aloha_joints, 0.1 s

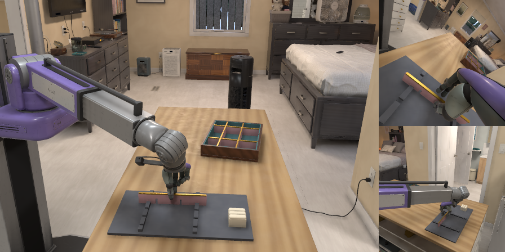R joints 28 82 210 30 -105 -126, 623 -211 50, 0 0 -100, -17 99 0, 17, tips 14 31 122, 24 64 123, 7 63 123, -8 31 78, -19 32 70. Torso joints 661. Base. Camera 894 -1112 618, -22 91 -35, 97 24 0
[0.483, 1.439, 0.210, 0.517, -1.832, -2.191, 0.18, 0.014, 0.031, 0.122, 0.024, 0.064, 0.123, 0.007, 0.063, 0.123, -0.008, 0.031, 0.078, -0.019, 0.032, 0.070, 0.661, 0.000, 0.000, 0.000]

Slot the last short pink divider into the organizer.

[0.483, 1.424, 0.211, 0.515, -1.818, -2.200, 0.06, 0.015, 0.037, 0.122, 0.024, 0.057, 0.122, 0.007, 0.058, 0.123, -0.008, 0.031, 0.077, -0.018, 0.033, 0.071, 0.661, 0.000, 0.000, 0.000]
